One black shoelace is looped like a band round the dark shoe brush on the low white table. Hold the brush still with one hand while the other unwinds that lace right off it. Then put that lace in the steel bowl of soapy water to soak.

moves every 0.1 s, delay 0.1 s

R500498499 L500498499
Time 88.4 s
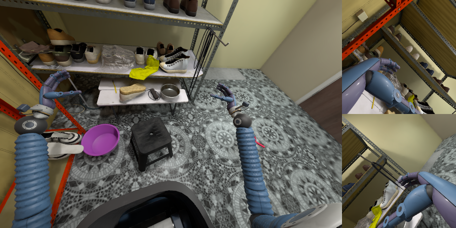C553 R588614385420493559559504581116t515473639i523611642m506611642r489611637e630666223 L397608361572483567569519430116t515527639i523389642m506389642r489389637e406675204

R500498499t500499500i500502499
Rt500493496i500509495m500505497r500502499
Rt500485491i500517489m500514492r500510495
Rt500481487i500517487m500515489r500512492
Rt500485487i500516488m500517487r500515489
Ri500509493m500512490r500516488
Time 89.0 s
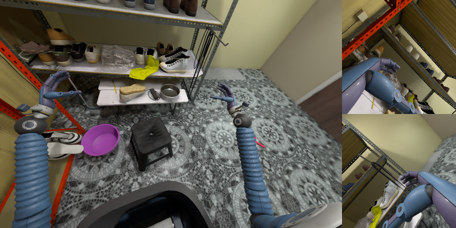C553 R588614385420493559559504581116t515459630i523626632m506623635r489620633e630666223 L397608361572483567569519430116t515527639i523389642m506389642r489389637e406675204

Rt500496495r500512491
hold
hold
Li499500500m500502500
Li497500500m499521499r500512501
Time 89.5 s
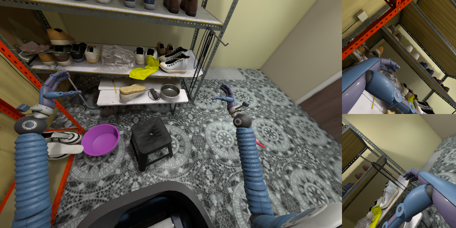C553 R588614385420493559559504581116t515451622i523635625m506635625r489636621e630666223 L397608361572483567569519430116t515527639i523389642m506389642r489389637e406675204

Li495500500m498554482r499550491
Li494500500m500567458r500573464
Li495500500m502551443r502562437
Lr502530444
Lr502507475
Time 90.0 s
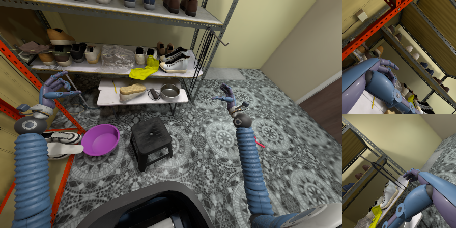C553 R588614385420493559559504581116t515451622i523635625m506635625r489636621e630666223 L397608361572483567569519430085t515527639i515389642m506465586r490469580e406675204

Lm500501494r501501492
Lt500499500i500501500r500499497
R495499502500500499500 L501500501499500501500t500496502i500504500r500499496
R488502505499499497500 L504501502498501504500t500493502i500508500
R477507511498497495500 L509503505496502508500t500490502i500510500
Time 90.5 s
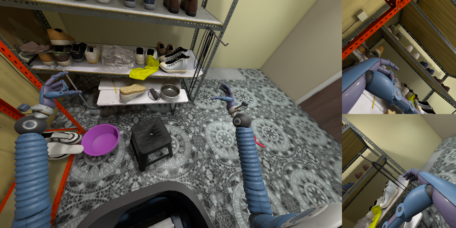C553 R587615386419494559559503581116t515451622i523635625m506635625r489636621e629666224 L397608362572484567569519430081t515525639i515392642m506466580r491468571e406675204

R466511517497496492500 L515506508494502513500t500489501i500510500
R458515521496495490500 L519509510492502515500t500491503i500510500
R455517522496493488500 L521509511492502516500t500489501i500510500
R456518522496492487500 L522509511492503517500t500491500i500511500
R456518522497491486500 L523511512491503518500t500496497i500505500
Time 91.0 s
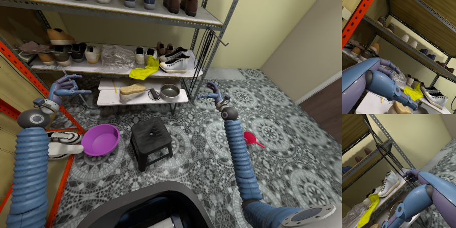C553 R565625397414513549550499587116t515451622i523635625m506635625r489636621e627667241 L408615367576514564559527424053t515506644i515410642m506466580r491469571e398671208

R456519522497489486500 L524511513491502517500i500504500
R457520522497488485500 L525512513492502517500i500502500
R459520522498488485500 L527513513493502518500t500496498
R461519521498488485500 L527514514493502518500t500496500
R462518520498488485500 L529515515493502518500t500497501i500504500
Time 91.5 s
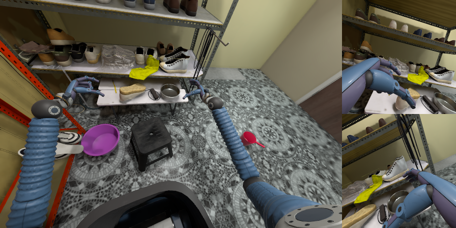C553 R542638408412538530529492595116t515451622i523635625m506635625r489636621e634658264 L421625374568546557547532418049t515504642i515414642m506466580r491469571e396668218

R464518519499487485500 L530517515493502518500t500490503i500512499m500500497r500499497
R465518518499487485500 L532518516493501518500t500499500i500499500m501500500r500500499
R466517518499487485500 L533520517494501518500m500500501
R467517517499486485500 L535521518495501518500r500501502
R468517516500486486500 L537524518495501518500i500498500r500500501
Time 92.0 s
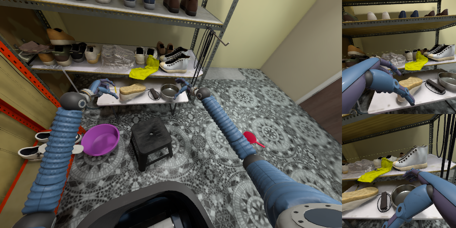C553 R524650416421561509503490599116t515451622i523635625m506635625r489636621e634646289 L437637383550572549534536413046t515502642i515415642m507466580r491469570e401666230

R469516516500487486500 L540526519496501518500
R469517515500487486500 L541527519497501518500e512495525
R470516515500486486500 L540529520498501517500e506492524
R470516515500486486500 L540530520499501516500e502489525
R471515514500486487500 L541530519501500515500e503489524
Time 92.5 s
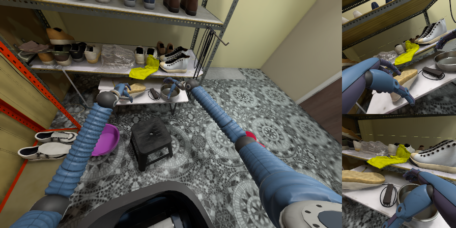C553 R509662423439579490476493597116t515451622i523635625m506635625r489636621e622638309 L458654393525587543520539410047t515502642i515414642m506466581r491469570e407663242

R472516513500486487500 L539530518502500514500e502488525
R475514512500488488500 L538532518503501513500e514494521
R477512510501489489500 L537532518504501511500e528501516
R483509507501492492500 L536530516504500509500e535505511
R489505505500495494500 L531526513504500508500
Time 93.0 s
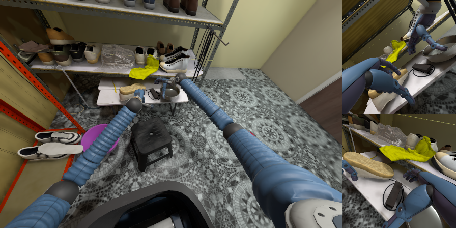C553 R499670428458588479456500590116t515451622i523635625m506635625r489636621e609633321 L475670402507588547511547412047t515502642i515414642m506466581r491469570e412661251

R494501502500497497500 L523519510504500506500
L515512506503501503500
L508506503502501501500
hold
hold
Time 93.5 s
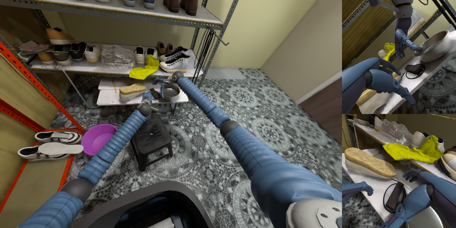C553 R497671429462590478452502588116t515451622i523635625m506635625r489636621e604631324 L484678407500586552506551414047t515502642i515414642m506466581r491469570e424663253

hold
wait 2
R500497499 L500496499
hold
hold
L499498500
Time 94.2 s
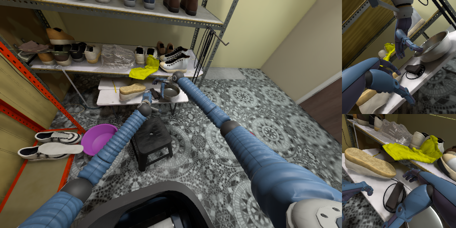C553 R497671429462590478453501588116t515451622i523635625m506635625r489636621e604631324 L484678407501586552506551414047t515502642i515414642m506466581r491469570e424663253

hold
Ri500499501r500499501
R499499502t500502503i500496504m500496504r500495504 L500499501
R497502505t500503504i500494504m500495504r500494505 L501501503500499500500
R494507510t500503504i500494504m500495504r500494504 L502505507
R491513515t500503503i500494504m500495504r500495504 L503509511
R489516518500500499500t500503503i500496504m500496504r500495504 L504511514500500499500
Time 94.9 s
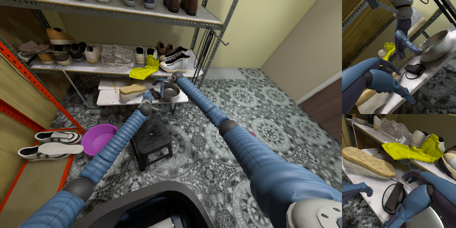C553 R495674433462590478453502588116t515454626i523629630m506630629r489629626e599631326 L484680409500586551507551414047t515502642i515414642m506466581r491469570e426662255

R489518519t500503503i500496504m500496504r500496504 L504513515500499499500
R490518516t500503503i500496504m500495504r500495504 L504513515501499499500
R493517512501500500500t500503503i500494504m500495504r500495504 L504514515
R496513507t500504503i500494504m500494504r500494504 L502513513e510494511
R498509503t500505503i500494504m500494504r500494503 L502511511500499499500e509494510
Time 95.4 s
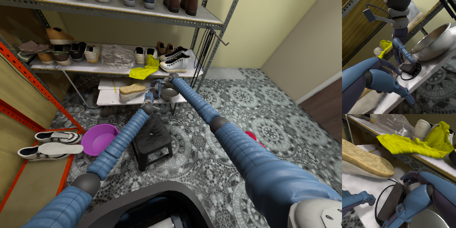C553 R491683440462590477452502588116t515458630i523622636m506623635r490622631e589631329 L486687416501586552508551415047t515502642i515414642m506466581r491469570e432661258

R499504501t500505502i500494503m500494503r500494503 L500510508e506495508
Ri500494503m500494503r500494503 L499510505e501495508
Ri500494503m500495503r500495503 L499507504e497494508
Rt500499500i500495502m500495502r500495502 L499504502e495494507
R500497499i500495501m500495502r500495501 L500501501e496496505
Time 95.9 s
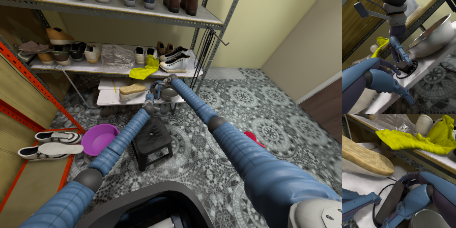C553 R490687442462590478452502588116t515465634i523612642m506613641r490613637e587631329 L486694421501586552510551415047t515502642i515414642m506466581r491469570e432658263

Rt500499500i500495500m500495501r500495500 Le499498503
Rt500501500i500495500m500496500r500495500
Rt500503501i500495500m500495500r500495500
Rt500504502i500495500m500495500r500495500
Rt500499500i500499500m500495500r500495500 L499499499
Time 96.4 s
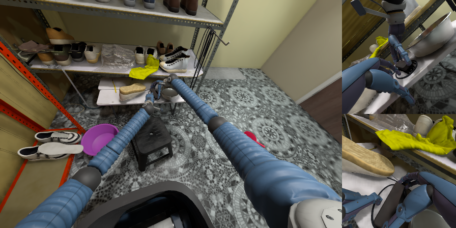C553 R490686442462590478452502588116t515466634i523605642m506606642r490605637e587631329 L486694421501586552510551415047t515502642i515414642m506466581r491469570e432657264

Ri500501500m500495500r500495500 L499500499500501500500
Rt500505502i500498501m501500500 L500501499
Rt500511505i500495501m500501500 L500501499
Rt499514506i500492501m500499500 L501501499
Rt499511505 L500501500
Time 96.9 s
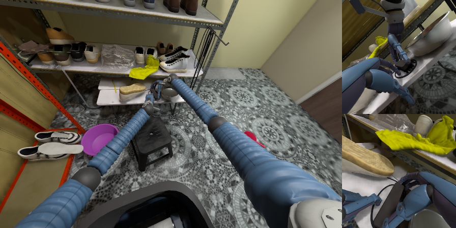C553 R490686442462590478452502588116t516466635i523604642m506605642r490599637e587631329 L486696421501586552509551415047t515502642i515414642m506466581r491469570e431657263

Rm500496500 L500501500
L500501499
L500502499i500501500
R500498499500500500500 L500498499
hold
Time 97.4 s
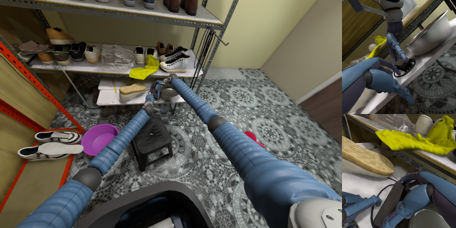C553 R490686442463590477452502588116t516466635i523603642m506604642r490599637e587631329 L487697421501585552509552415047t515502642i515413642m506466581r491469570e432658263

Li500503500
L499498500
Li500503500
hold
Li500503501
L499498497500503500500
L498499492500507499500i500504500
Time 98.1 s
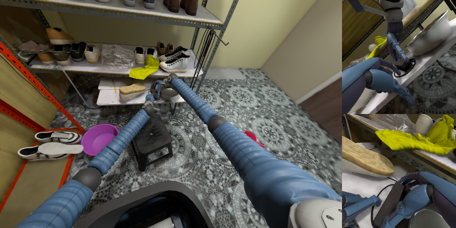C553 R490686442463590477452503588116t515467635i523604642m506604642r490599637e587631329 L486697421502585552507552415047t515502642i515414643m506466581r491469570e431658263

L498499486500509499500
L499499479500509500500
L500499475500510500500
L500499473500510500500i500504500
L500499476499510500500
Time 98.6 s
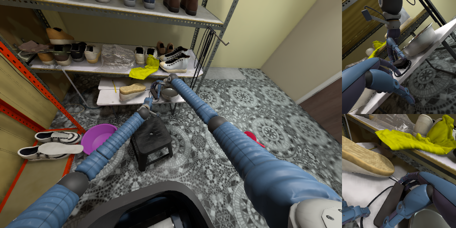C553 R491686442463590477452503588116t515467635i523604642m506604642r490599637e587631329 L486697410511585551493552415046t515502642i515415642m506466581r491469570e417658257

L499499482499510499500i500504500e468489500
L499499489499508499500
L499499495
Li500499500
Li500497500
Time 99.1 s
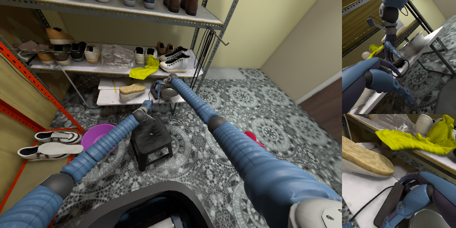C553 R491686442463590477452503588116t515467635i523603642m506604642r490599637e587631329 L487697405516586549485551416045t515502642i515418642m506466581r491469570e407655256

Rt501510504
hold
hold
L501497500t499498500i500502500
L502497500t499494501i500506500
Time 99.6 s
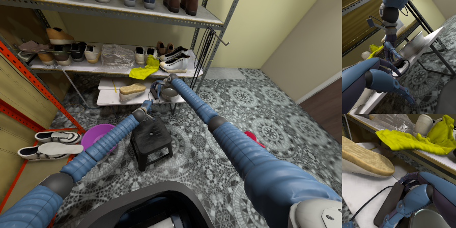C553 R491686442463590477452503588116t516468634i523604642m506605642r490599637e587631329 L487697405516586549485551415046t515501642i515416642m506466581r491469570e407655257

L502496500t499491501i500509500
L502495500t500490501i500511500
Rt499508505i499492501 L503494502t500488501i500511500
L505494505t500488501i500511500m500501500
L507494509t499488501i500511500
